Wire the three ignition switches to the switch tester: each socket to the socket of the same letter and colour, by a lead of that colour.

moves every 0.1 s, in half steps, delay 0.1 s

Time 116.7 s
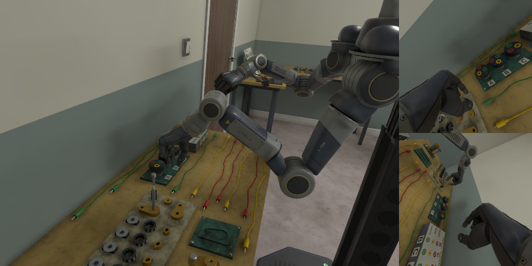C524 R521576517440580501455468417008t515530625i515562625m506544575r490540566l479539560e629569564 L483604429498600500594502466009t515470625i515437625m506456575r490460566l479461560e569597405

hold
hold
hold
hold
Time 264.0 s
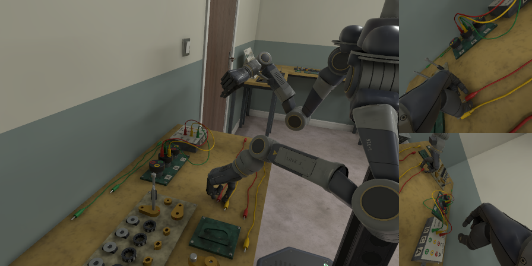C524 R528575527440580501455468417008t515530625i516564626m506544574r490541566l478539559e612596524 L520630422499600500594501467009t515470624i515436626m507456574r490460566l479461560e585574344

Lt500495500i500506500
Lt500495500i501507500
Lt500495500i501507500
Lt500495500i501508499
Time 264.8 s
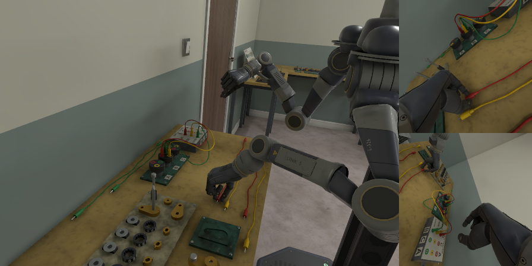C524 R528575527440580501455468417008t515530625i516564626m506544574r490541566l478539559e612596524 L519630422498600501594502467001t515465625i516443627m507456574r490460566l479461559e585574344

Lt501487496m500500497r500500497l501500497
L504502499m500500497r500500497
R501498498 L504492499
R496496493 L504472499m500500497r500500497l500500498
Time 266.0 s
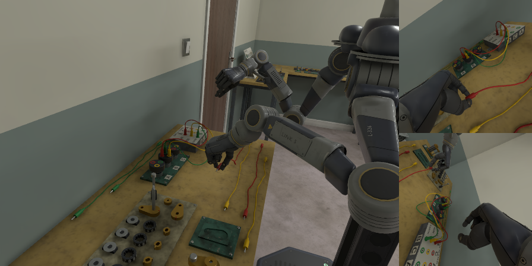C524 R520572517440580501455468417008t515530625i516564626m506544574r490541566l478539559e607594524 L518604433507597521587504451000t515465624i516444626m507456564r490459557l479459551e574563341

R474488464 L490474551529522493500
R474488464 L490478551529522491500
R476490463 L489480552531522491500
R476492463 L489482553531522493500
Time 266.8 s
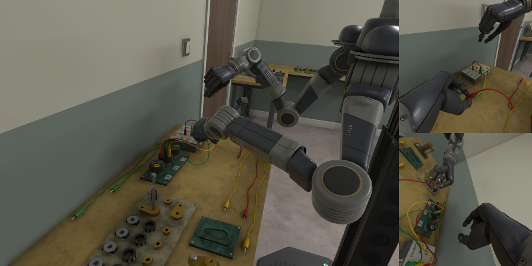C524 R509569501441580501455468417008t515530625i516564626m506544574r490541566l478539559e599591522 L513595456531579553569520431000t515465624i516444626m507455563r490458556l478459551e564570351

R493510469 L490484557529520491500
R498516473 L489484560529520493500
R504520480 L488484562529522493500e460516569
R509520487 L489482566529522491500e455508572
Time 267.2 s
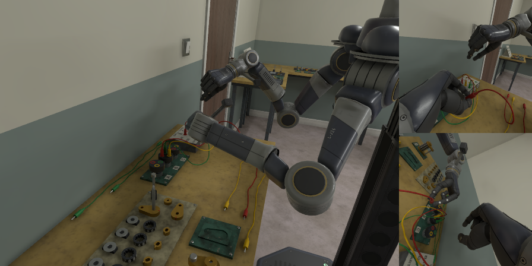C524 R506571494441580501455468417008t515530625i516564626m506544574r490541566l478539559e599592519 L510591469545564563559532426000t515465624i516444626m507455563r490458556l478459551e557577364

R510518491 L488482564527518492500e458504574
R508514493 L492484555522514496500
R509510495 L495488539514510498500
L499494519
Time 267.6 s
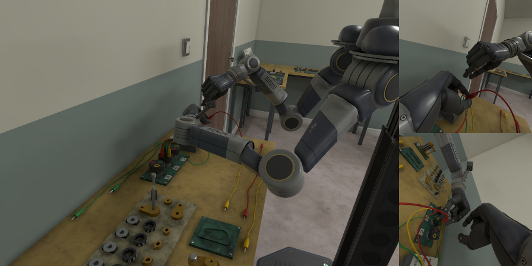C524 R507575491440580501455468417008t515530625i516564626m506544574r490541566l478539559e602594517 L508586483558548566550543425000t515465624i516444626m507455563r490458556l478459551e548578379

L501498504502500499500
hold
hold
hold
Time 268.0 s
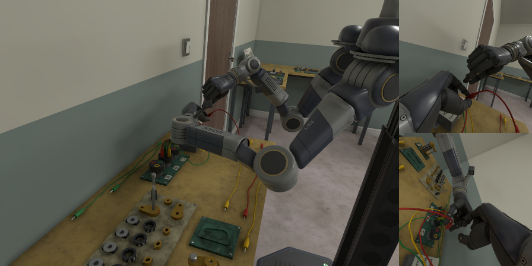C524 R508576491440580501455468417008t515530625i516564626m506544574r490541566l478539559e603595517 L508586485559545566549545425000t515465624i516444626m507455563r490458556l478459551e547578382

R502500501
hold
R514510492501500504500
R530522481502500508500
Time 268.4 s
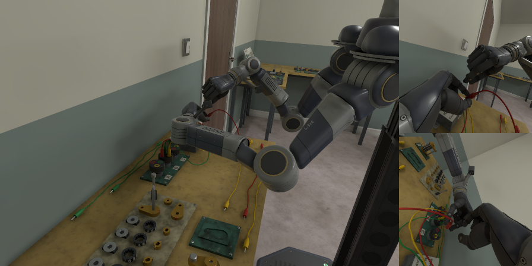C524 R508576491440580501455468417008t515530625i516564626m506544574r490541566l478539559e605596516 L507586485559545566549545425000t515465624i516444626m507455563r490458556l478459551e547578382

R535524477
R528518481501500504500
R517510488
hold
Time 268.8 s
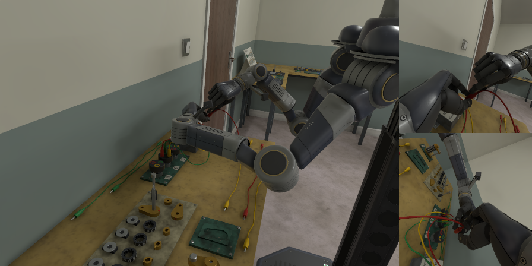C524 R514581487437578502456467416008t515530625i516564626m506544574r490541566l478539559e612599513 L508586485559545566549545425000t515465624i516444626m507455563r490458556l478459551e547578382

hold
hold
Rt500503500i500496500
Rt500506500i500494500
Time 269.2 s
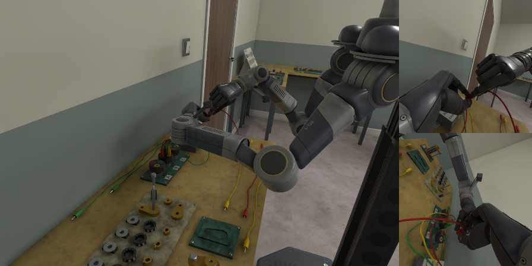C524 R514581486437578502456467416008t515530625i516563626m506544574r490541566l478539559e612599513 L507586485559545566549545425000t515465624i516444626m507455563r490458556l478459551e547578382

Ri501493500
Rt500505500i501493500
Rt500505500i501493500
Rt500505500
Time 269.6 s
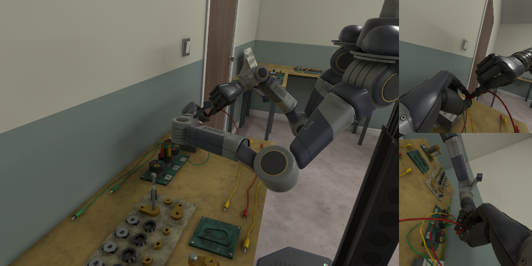C524 R514581486437578502456467416000t515536625i516556626m506544574r490541566l478539559e612599513 L507586485559545566549545425000t515465624i516444626m507455563r490458556l478459551e547578382

Rt500503499i501494498
Rt501511497i502488496m500500497r500500498l501500498
Rr500500497 Lt503488496r500499500
Rm500500497l501500497
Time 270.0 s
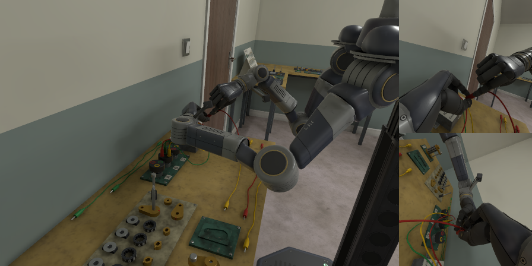C524 R514581486437578502456467416000t515535626i517552626m506544572r490541565l479539558e612599513 L507586485559545566549545425000t515465624i516444626m507455563r490458556l478459551e547578382

Rt500514496i501490496m500500497r500500497
Rt500512497i500492497m500500497r500500497l500500498
Rt501511497i501493498m500500497l500500498
Rt501511497r500501498l500501498 Lt502490497i502511496
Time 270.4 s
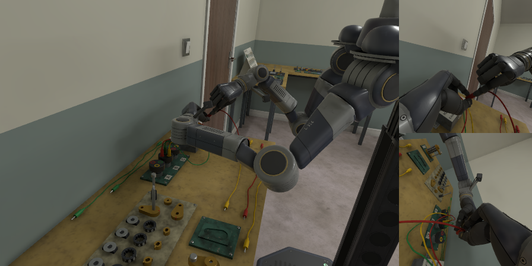C524 R514581486437578502456467416000t515535626i517551625m506544569r490540561l479539556e612599513 L507586485559546566549545425000t515465624i516444626m507455563r490457556l478459551e547578382

Rl500501499 Lt501496499i501505499
Rr500501500 Lt500501500i500499500
Lt500502500i500498500
Lt500503500i499497500
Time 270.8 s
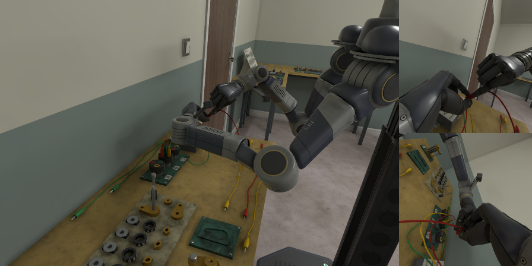C524 R514581486437578502456467416000t515535626i517552626m506544567r490541560l479540554e612599513 L507586485559545566549545425002t515466624i516443627m507455563r490457556l478459551e547578382

R502500499 Lt500504500i499496500
Li499494499m500502503r500501502l500500502
Lt500501500i500496499m500501503r500502506l500501503
Lm500501507l501502506
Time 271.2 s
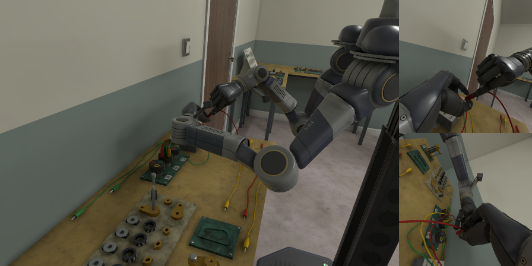C524 R514581486437578502456467416000t515535626i517552626m506544567r490541560l479540554e613599513 L508586485559545566549545425008t515470624i515439626m507455564r490458557l478459551e547578382

Lr500501503l500501504
L502498499m500500503r500500502l500500502
L489490485i500501500m499500502r500500502l500500502
L471478467m499500502r500500502
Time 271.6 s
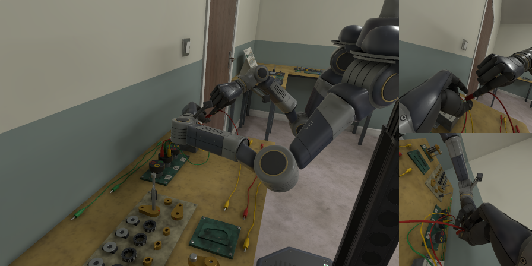C524 R514581486437578502456467416000t515535626i517552626m506544567r490541560l479540554e613599513 L507586485560545566549545425008t515469624i515436626m507456570r490459562l478460556e547578382

R491500499499502496500 L462478459497500511500r500500502
R478500496497504490500 L463484461492500523500m500500502r500500502l501500502
R467502495496506487500t501511497i501491497 L467490468490502530500m500500502r500500502e479468487
R459502496495510483500 L469498474491502532500m500500502e482470489
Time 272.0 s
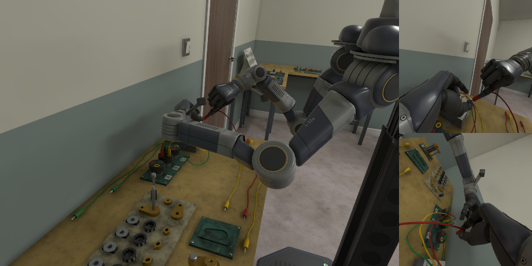C524 R511582486441581502453468418000t515535626i517552626m506544567r490541560l479540554e607597514 L499582476554554565543548424008t515469624i516437626m506457573r490460565l479461559e543572379

R459502496494510479500t501512497 L472502477492500534500e489478491
R461502495494510479500 L477504478492500534500e493482490
R461502495494510479500r500500499 L477506480490500535500
R461502497494510479500 L478508482490500535500
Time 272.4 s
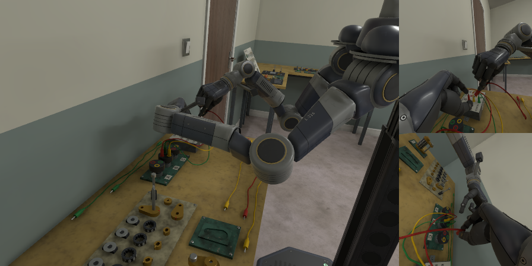C524 R503583485453588502444472422000t515536626i517552626m506544567r490541560l479540554e598592515 L492583472540569561532552421008t515469624i516437626m506457574r490460566l479460559e541569377

R463500497494510479500 L480508481492500534500
R463502497496510478500i501490497m500500499 L480506481492500534500
R463504497496510480500l500500499 L480508483490500535500
R463504497494510481500t501512497 L480508483490500535500
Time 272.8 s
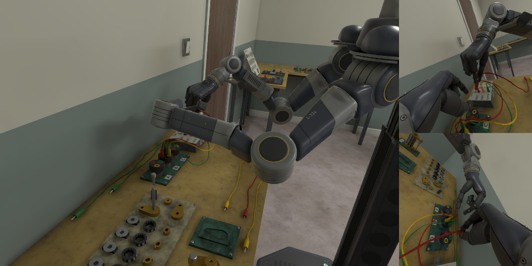C524 R493584484471596501432481429000t514536626i516552626m506544567r490541560l479540554e584582515 L485586466518582555516552416008t515469624i516437626m506457574r490460566l479460559e541567374

R463508497494510479500r499501499 L480508483490500535500
R464510498494510479500t501513496 L480508483492500534500
R466516498494510479500i502489496m500501499 L481510485491500532500e501494489
R466520498494510481500t501514496r500500499 L480510483491500532500
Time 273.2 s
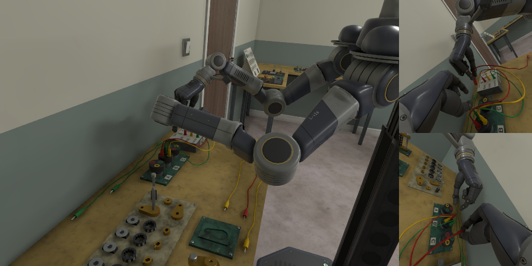C524 R486587483485599499426488434000t514536626i516552626m506544566r490542559l478540553e578575513 L480588463498587549504549413008t515469624i516437626m506457574r490460566l479460559e542567373

R468528497494510481500m500500499l500501499 L478510482490500535500
R474536497494510481500m500500499 L478512482490500535500
R483540499496508487500 L477512480492500534500
R492540500498504494500 L475512480492500534500
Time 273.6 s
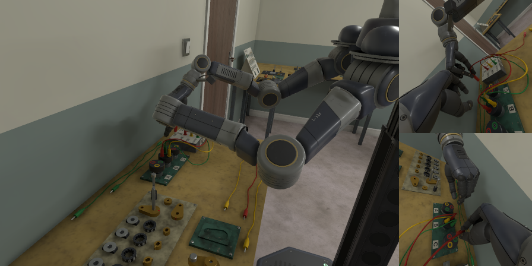C524 R478594482503600494419499441000t514535626i517551625m506544565r490542558l478541552e570565510 L473591458473587542491541409008t515469624i516437626m506457574r490460566l479460559e544567369

R501534502 L475512478491500532500
R502528501 L475512480492500528500
R502518501 L486508488495500518500
hold
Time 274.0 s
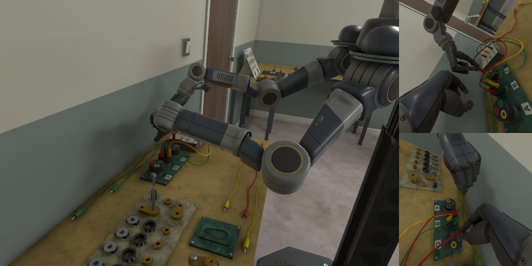C524 R478602482504600494419500442000t514535626i517551625m506545565r490542558l478541552e570566509 L466594453454581537483532407008t515469624i516437626m506457574r490460566l479460559e546570369

hold
L502498501
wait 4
R505496503 L505498503
hold
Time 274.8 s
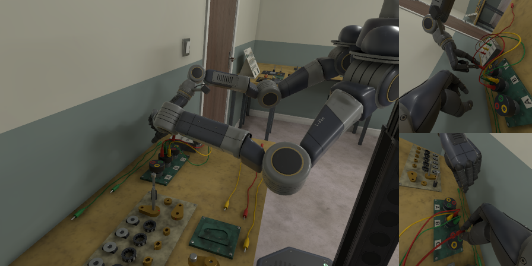C524 R477602482504600494419500442000t514535626i517551625m506545565r490542558l478541552e570567509 L465595453453580537482532407008t515469624i516437626m506457574r490460566l479460559e546570369

hold
hold
R502506499501500498500
R501512498503500495500
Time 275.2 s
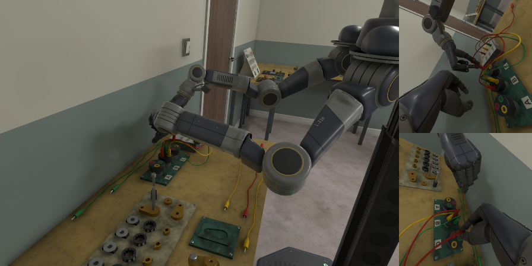C524 R478603482505600494419501442000t514535626i517551625m506545565r490542558l478541552e570566509 L466595453453580537482532407008t515469624i516437626m506457574r490460566l479460559e546570369

R501514498502500493500
R501512498502500493500
R502512499
R502508501
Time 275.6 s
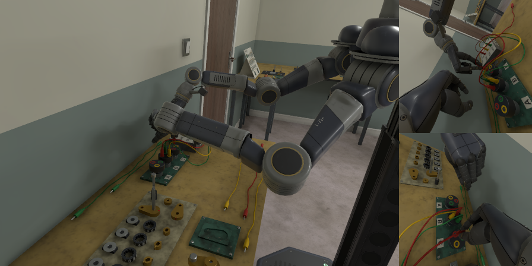C524 R477606481510599496419505442000t514535626i517551625m506545565r490542558l478541552e569563508 L466595453453580537482532407008t515469624i516437626m506457574r490460566l479460559e546570369

R504508501
R504508501
R504510501
R504510501 L502498501
